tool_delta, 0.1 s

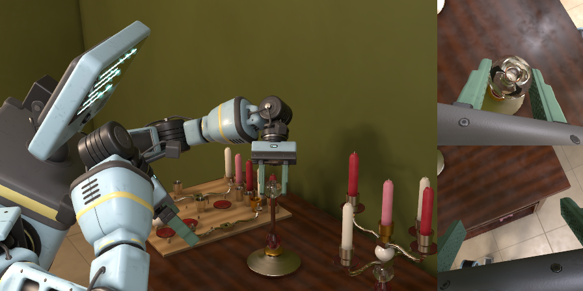R -93 574 1077, 54 82 20, 34 0 -94, 110. L 104 712 1494, -9 75 -66, -99 0 14, 43. Base. Camera 928, -2 37 93, 100 4 0

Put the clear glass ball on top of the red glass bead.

R500500500 L482500519500500500492 B500500500
